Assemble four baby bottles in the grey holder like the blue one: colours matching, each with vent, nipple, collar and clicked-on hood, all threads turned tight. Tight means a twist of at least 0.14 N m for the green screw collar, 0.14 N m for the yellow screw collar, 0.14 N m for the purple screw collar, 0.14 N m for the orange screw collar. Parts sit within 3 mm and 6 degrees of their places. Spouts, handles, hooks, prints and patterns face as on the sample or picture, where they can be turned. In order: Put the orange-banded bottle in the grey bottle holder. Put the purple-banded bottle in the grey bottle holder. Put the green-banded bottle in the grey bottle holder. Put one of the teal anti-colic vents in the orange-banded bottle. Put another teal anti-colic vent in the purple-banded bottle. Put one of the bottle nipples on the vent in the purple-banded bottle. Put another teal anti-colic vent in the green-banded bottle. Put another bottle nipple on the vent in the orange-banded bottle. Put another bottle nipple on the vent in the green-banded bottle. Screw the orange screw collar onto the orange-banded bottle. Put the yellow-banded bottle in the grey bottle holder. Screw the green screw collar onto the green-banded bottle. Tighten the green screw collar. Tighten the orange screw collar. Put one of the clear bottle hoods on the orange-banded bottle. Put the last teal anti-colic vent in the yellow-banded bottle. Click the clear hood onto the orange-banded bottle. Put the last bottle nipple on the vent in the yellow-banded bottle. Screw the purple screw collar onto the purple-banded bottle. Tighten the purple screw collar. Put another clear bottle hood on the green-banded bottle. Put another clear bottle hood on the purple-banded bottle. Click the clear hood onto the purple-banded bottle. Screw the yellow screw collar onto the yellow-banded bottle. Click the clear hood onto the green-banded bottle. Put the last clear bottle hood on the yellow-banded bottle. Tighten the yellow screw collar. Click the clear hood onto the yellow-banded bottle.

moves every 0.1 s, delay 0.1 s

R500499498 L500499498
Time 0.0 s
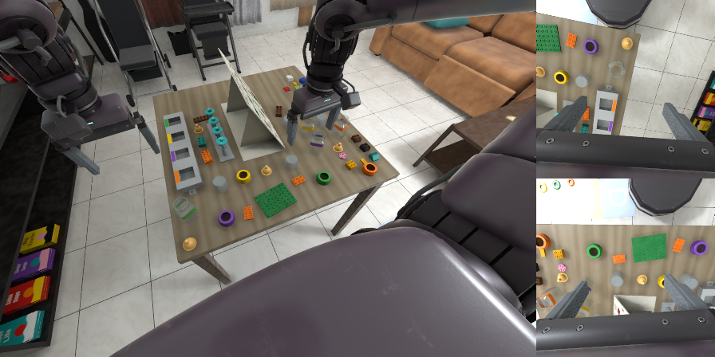C556 R530593346500600500412500453110e591507305 L427585318500600500412500453110e406504246 E472555

R500499499
R501498500
R502497502501498501500
R504496504502497501500 L499500499
R506495507502497502500
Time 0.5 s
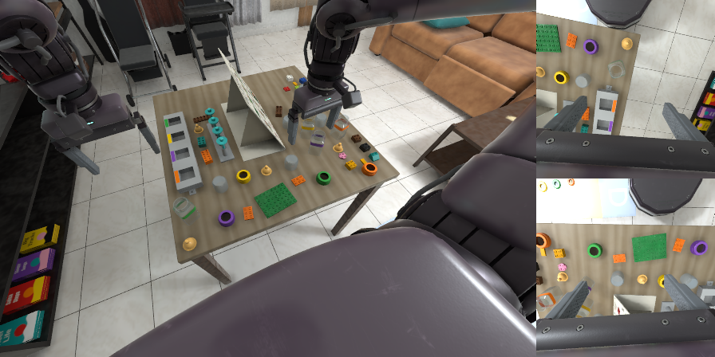C556 R531593347499600501413499451110e592507304 L427585318500600500412500453110e406504246 E472555

R508494510502496503500
R510493512502495503500e505500495
R512492513503494503500e505499493
R513491514504493503500
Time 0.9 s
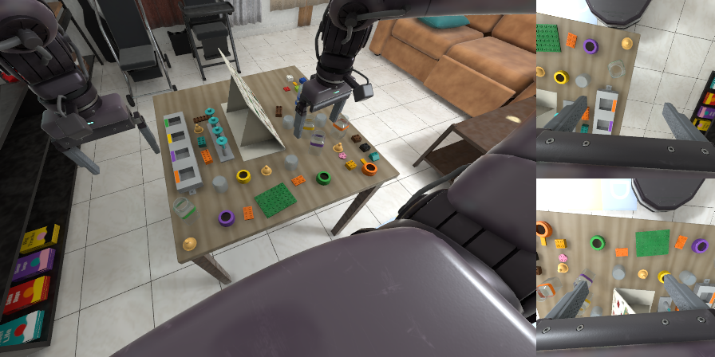C556 R535590353495600503416497445110e596508301 L427585318500600500412500453110e406504246 E472555

R515491515505492503500
R518490517505491504500 L500499498
R521490518506489504500e511505491
R523491519507488504500
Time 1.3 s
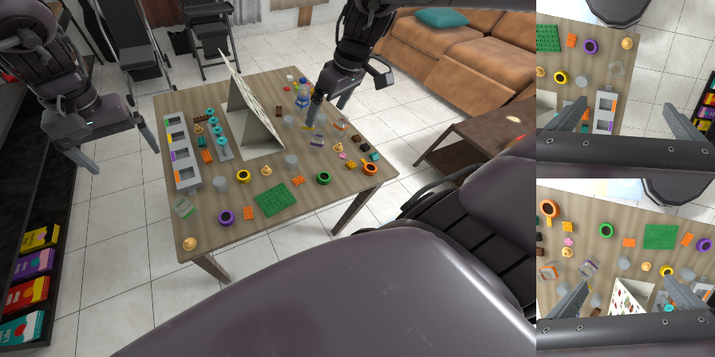C556 R542586360488599509425497434110e602511297 L427585318500600500412500453110e406504246 E472555

R524492518507488504500
R525493517507487503500
R527494518508486503500
R528496517509485503500
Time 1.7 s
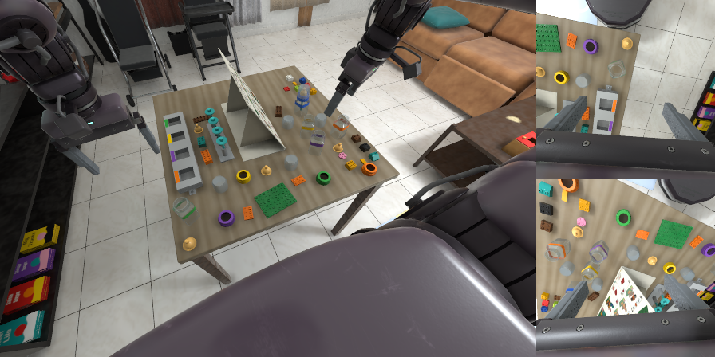C556 R553583369479597516439500421110e608516293 L427585318500600500412500453110e406504246 E472555

R528499516510484502500
R528502516510483502500e511518496
R527504515511482501500e511521497
R526507514512482500500e510521498
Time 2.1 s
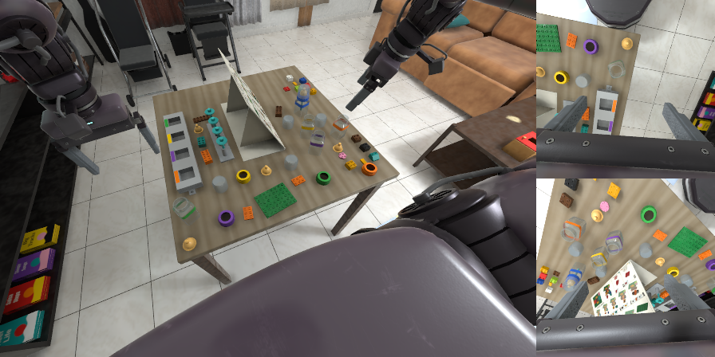C556 R565584377470592523461510409110e613524290 L427585318500600500412500453110e406504246 E472555

R524509513512481500500e508521500
R521512512512480499500e506522503
R519514512513479498500e505523504
R516516513513478497500e504523505
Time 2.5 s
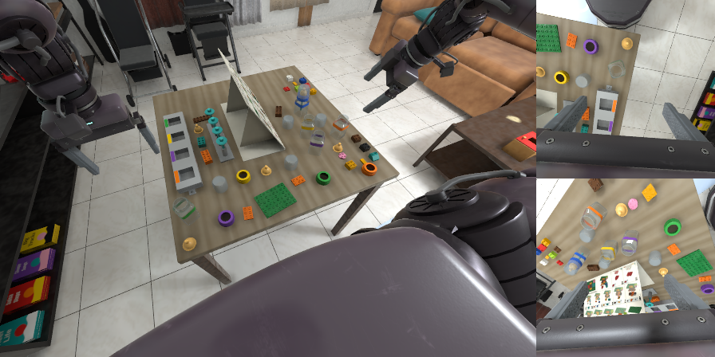C556 R576589384462588530489528405110e617533289 L427585318500600500412500453110e406504246 E472555

R513518512514478496500e501522508
R510519512514477495500e500524510
R507518512514477494500e498522512
R504518513514477493500e497519513
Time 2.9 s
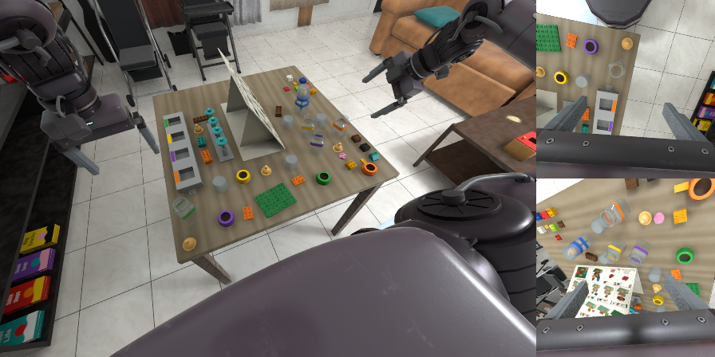C556 R581597390456584533523546414110e617543292 L427585318500600500412500453110e405504246 E472555

R501517513515477492500e495518514
R499516513515476491500e495516515
R498514514515476491500e492513517
R497512514515477490500e491511516
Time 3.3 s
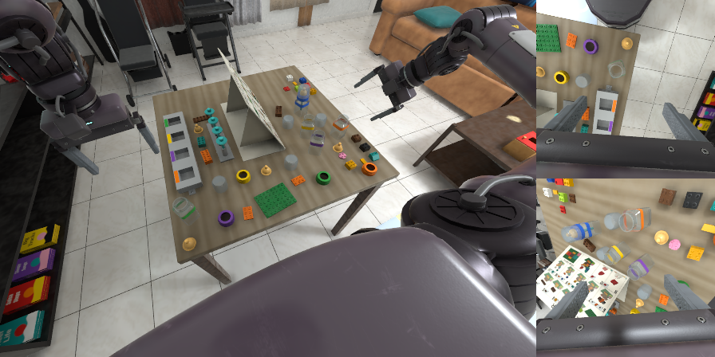C556 R582605397454582535556557441110e615549297 L427585318500600500412500453110e406504245 E472555

R496510514515477490500e491510516
R496508513514477489500e491509516
R496505513514478488500e490506515
R497502514514478488500e490503515
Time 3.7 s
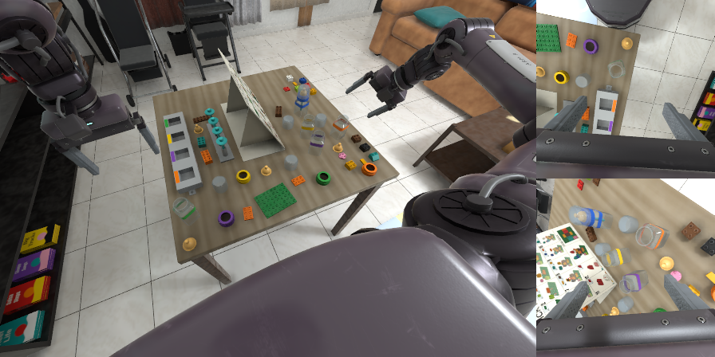C556 R580610403454581536580555478110e611552303 L427585318500600500412500453110e405504245 E472555

R497501514514479489500e490501515
R498498514513480489500e489498514
R499497512512482488500e490497513
R500494512512483488500e490496512
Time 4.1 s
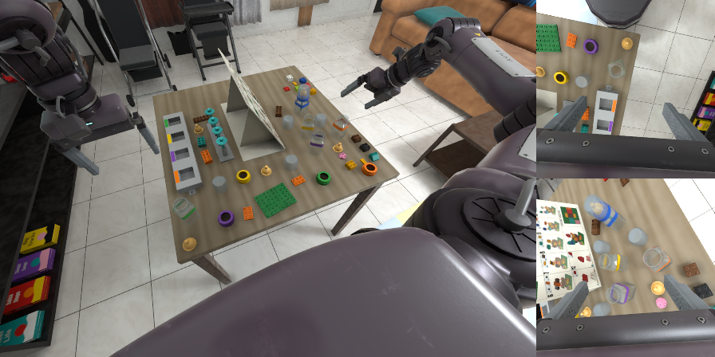C556 R580611410456581538590541515110e607551308 L427585318500600500412500453110e406504245 E472555

R500494511511484489500e490496511
R501493510510485489500e491495510
R502492509509487490500
R502491509508488491500
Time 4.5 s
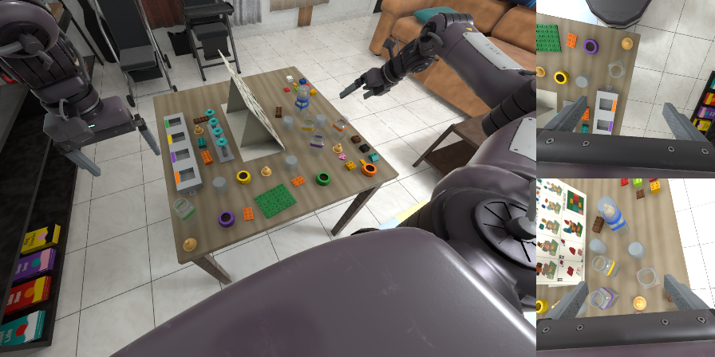C556 R580609416461582542588521542110e604550312 L427586318500600500412500453110e405504245 E472555

R502492507506490492500
R502492506505492493500
R502492504505493494500
R502494503504494495500e495493504
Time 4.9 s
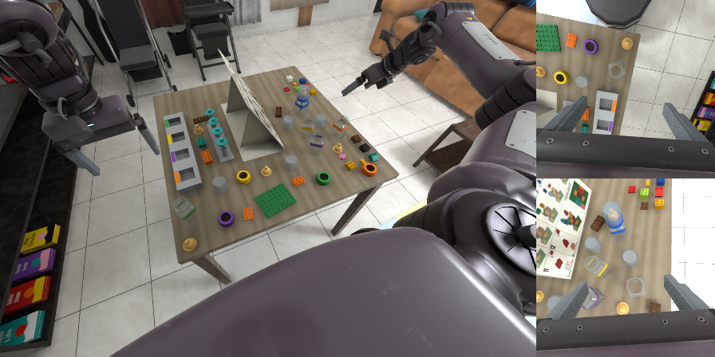C556 R581606420464583544583507556110e602549314 L427585318500600500412500453110e405504245 E472555

R502495502503496496500e496494504
R501495501502498497500
R499498498501499499500
R499499498
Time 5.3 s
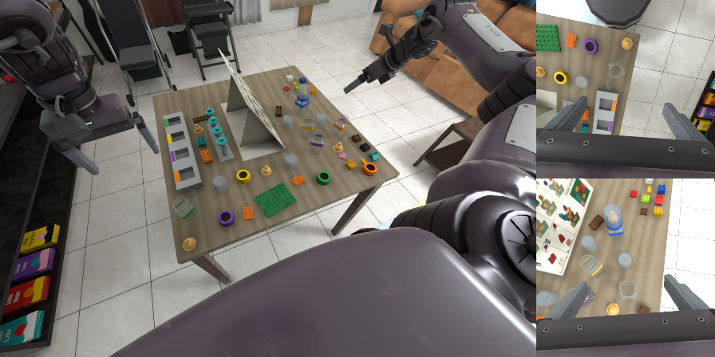C556 R582603421466583545580500560110e602546314 L427584318500600500412500453110e406504245 E472555

hold
hold
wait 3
R499498496
R499497496
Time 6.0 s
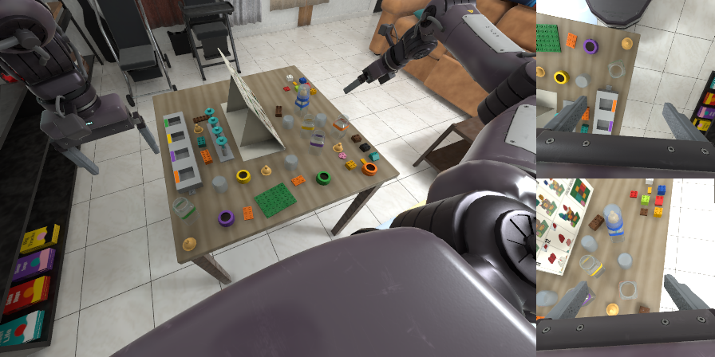C556 R582604421466582545580500561110e602546314 L427585318500600500412500453110e406504245 E472555

hold
hold
R499506498 L504506495500505500468
R499516498 L510514490500512500500
